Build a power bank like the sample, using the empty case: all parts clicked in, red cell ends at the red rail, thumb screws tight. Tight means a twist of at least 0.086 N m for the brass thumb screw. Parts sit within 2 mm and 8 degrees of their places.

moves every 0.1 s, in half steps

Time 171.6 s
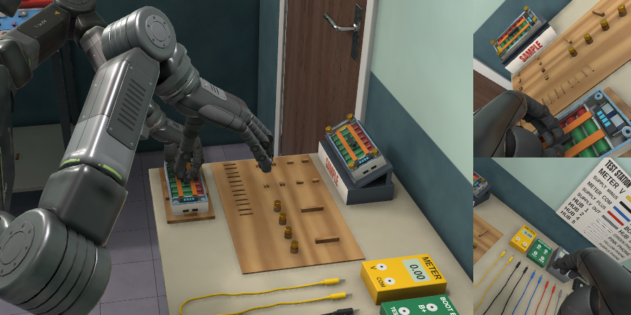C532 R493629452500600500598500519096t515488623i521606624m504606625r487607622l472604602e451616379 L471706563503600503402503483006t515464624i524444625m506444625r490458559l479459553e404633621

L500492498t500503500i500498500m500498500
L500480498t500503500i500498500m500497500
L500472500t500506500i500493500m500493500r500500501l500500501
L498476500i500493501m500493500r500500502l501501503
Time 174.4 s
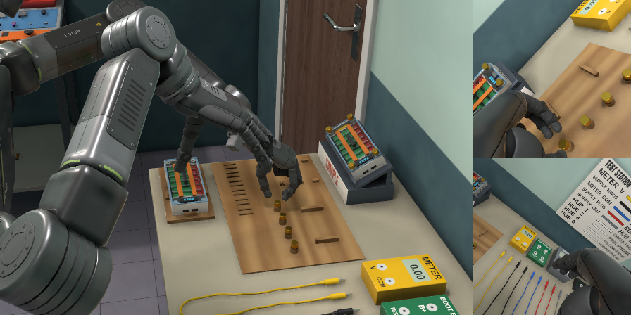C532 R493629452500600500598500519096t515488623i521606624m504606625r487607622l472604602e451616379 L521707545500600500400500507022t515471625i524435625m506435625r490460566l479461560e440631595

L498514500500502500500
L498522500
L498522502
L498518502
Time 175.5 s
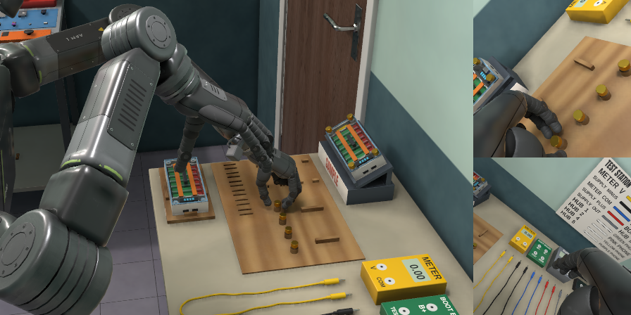C532 R494629452500600500598500519096t515488623i521606624m504606625r487607622l472604602e451616379 L521712545500600500400500508022t515471625i524435625m506435625r490460566l479461560e440634595

Lt500494500i500504500m500505500
Lt500494500i500504500m500505500
Li500504500m500505500
Lt500496499i500501500m500502499
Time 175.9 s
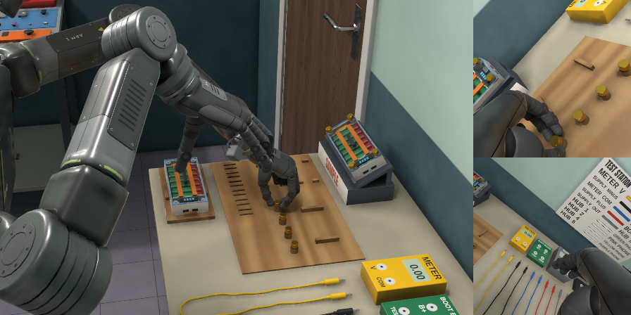C532 R494629452500600500598500519096t515488623i521606624m504606625r487607622l472604602e451616379 L521712545500600500400500508012t515466625i524439625m506439626r490460566l479461560e440634595

Lt501488496i499504499m499506498r500500498l500500498
Lm499505497r500500497l501500497
Lt500492497m500505498r500500497
Lt500492498i499504499r500500497l501499497
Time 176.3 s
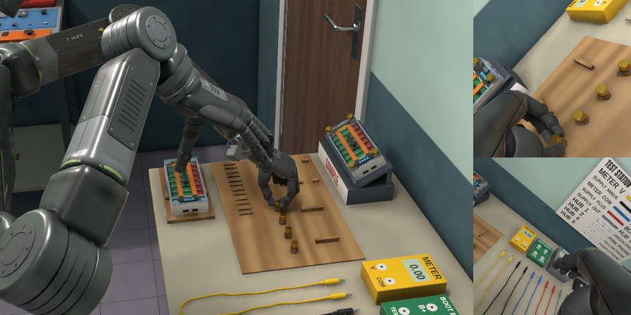C532 R494629452500600500598500519096t515488623i521606624m504606625r487607622l472604602e451616379 L521712545500600500400500508007t515463624i524440625m506441625r490460563l479461557e440634595

L498496500t500491497i499505498m500505498r500500497
L498490500r500500497l500500498
L498474500t500491497i499504499r500500497l500500498
L494456504498498500500t501492497l500500498
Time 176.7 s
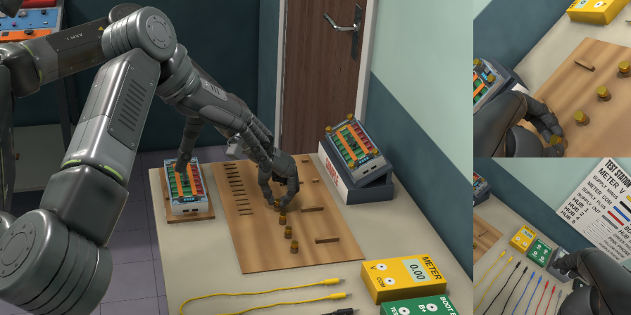C532 R494629452500600500598500519096t515488623i521606624m504606625r487607622l472604602e451616379 L521711545500600500400500508007t515463624i523440625m506441625r490460560l479460554e440634595

L476438516498482500500r500499497l500499498e480462518
L452432529500464500500l500499498e468454528
L423446545500442500500t500492498m500504498e460456533
L403472555500426500500t500490497i500505498m500505498r500499499l500499499
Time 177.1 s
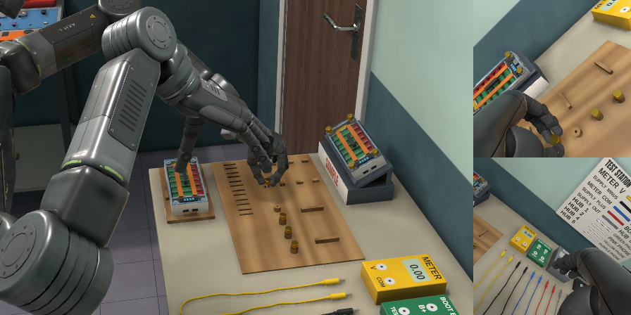C532 R494629452500600500598500519096t515488623i521606624m504606625r487607622l472604602e451616379 L513699550500600500401500487007t515463624i523440625m506441625r490459557l478459552e434626600

L393492562500418500500t500488496i499506498m500506497
L391498562500416502500t501487496r500498499
L389498564500416502500t501488496i499505498e470492524
L389500564502414502500e474492520
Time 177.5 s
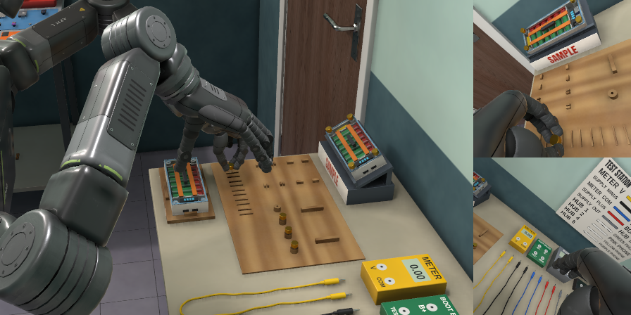C532 R494629452500600500598500519096t515488623i521606624m504606625r487607622l472604602e451616379 L493698562501600499422500437007t515462624i523441625m506441625r490457556l478458551e427624607

L389500564502416502500t501489496e474500520
L391500562500416502500e470506524
L389502562500416504500e468510524
L395504558500420504500e466512524
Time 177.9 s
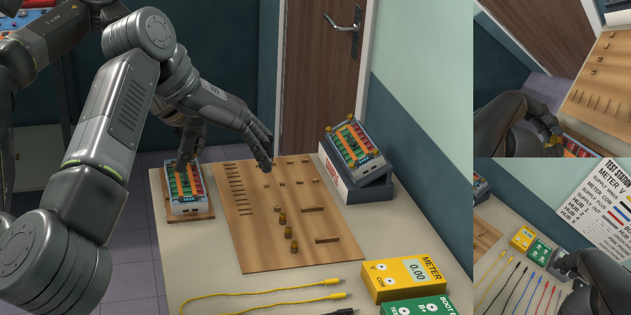C532 R493629452500600500598500519096t515488623i521606624m504606625r487607622l472604602e451616379 L475698573501600499461500408007t515462624i524441625m506441625r490457556l478458551e420625612

L415514547502436502500t501487495i499506498m500507497
L444522531502456502500
L472518516500478502500
L488506506500492502500t501491497i499504499m500505498r499500500
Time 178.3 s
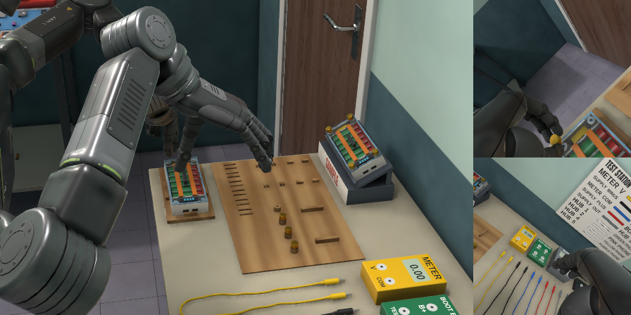C532 R493629452500600500598500519096t515488623i521606624m504606625r487607622l472604602e451616379 L460702581501600500500500400006t515462624i524441625m506441625r490457556l478458551e416628615

hold
L498498500
Lt500491497i499505498
L498502498500496500500
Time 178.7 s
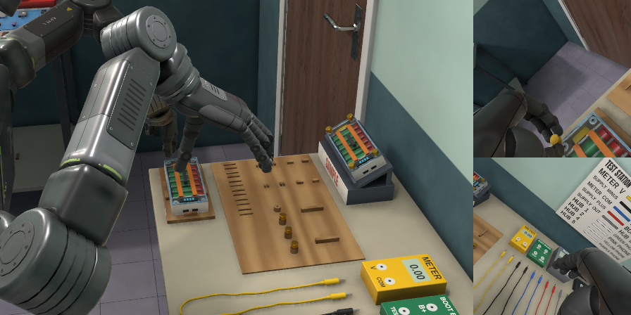C532 R493629452500600500598500519096t515488623i521606624m504606625r487607622l472604602e451615379 L460702581500600500500500400007t515463624i524440625m507441625r490457556l478458551e416628615

L496506496500492500500
L496508496500486502500
L498508498500484500500
L498506498500484500500
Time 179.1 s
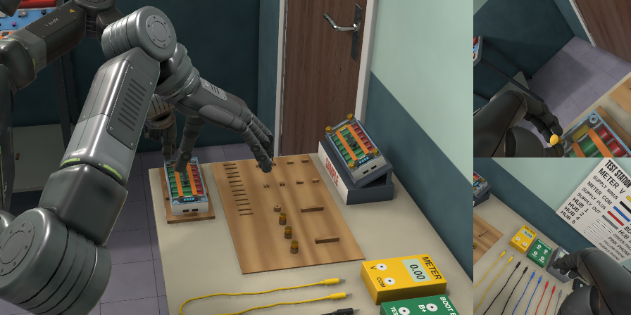C532 R494629452500600500598500519096t515488623i521606624m504606625r487607622l472604602e451615379 L460703581500600500508500400007t515463624i524441625m507441625r490457556l478458551e418629614

L498504498500486500500
L498502498500488500500
L498502500500490500500
L498500500500492500500t501490497m499506498
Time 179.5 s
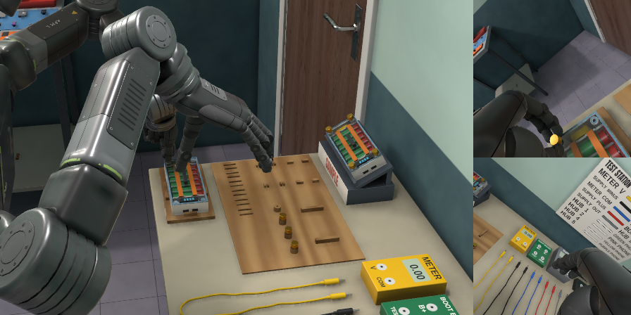C532 R494629452500600500598500519096t515488623i521606624m504606625r487607622l472604602e451615379 L460704581500600500517500401007t515463624i524441625m507441625r490457556l478458551e420630613

hold
L498498500
hold
hold
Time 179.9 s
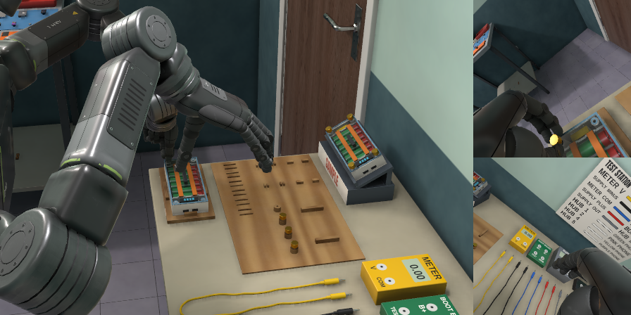C532 R494629452500600500598500519096t515488623i521606624m504606625r487607622l472604602e451615379 L460704581499600500519500402007t515463624i524441624m506441625r490457556l478458551e420630613

hold
L498500500500496500500t501492498i499504499m500505498
L498500500500492500500
L500502500500490500500
